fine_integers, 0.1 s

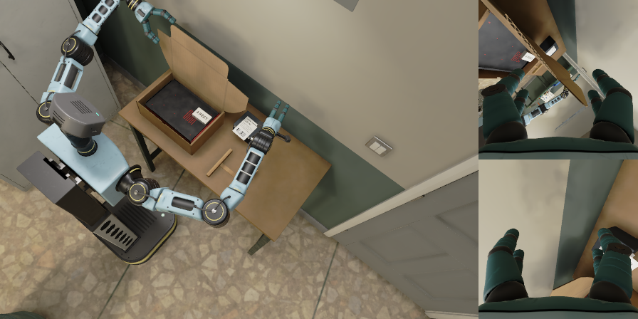R 661 -416 301, 86 18 -47, -46 -10 -88, 112, tips 19 -66 131, 19 66 131, -19 66 131, -19 -66 131. L 639 199 366, 17 -85 -50, 71 -25 66, 99, tips 19 58 131, 19 -57 131, -19 -57 131, -19 58 131. Base. Camera -50 -628 1486, 35 17 -92, 62 -78 10
66137,-41634,30097,-16844,13641,-8219,11170,1857,-6555,13135,1857,6601,13099,-1857,6589,13138,-1857,-6601,13098,63898,19858,36643,18985,9175,-3102,9927,1872,5801,13138,1857,-5746,13120,-1857,-5750,13113,-1857,5812,13119,0,0,0

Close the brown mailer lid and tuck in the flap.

67453,-38671,30095,-16847,13631,-8220,11170,1857,-6561,13132,1857,6614,13124,-1857,6580,13167,-1857,-6615,13123,63940,16510,36700,19027,8983,-2998,9975,1871,5802,13143,1857,-5781,13111,-1857,-5785,13104,-1857,5829,13141,-1,2,3
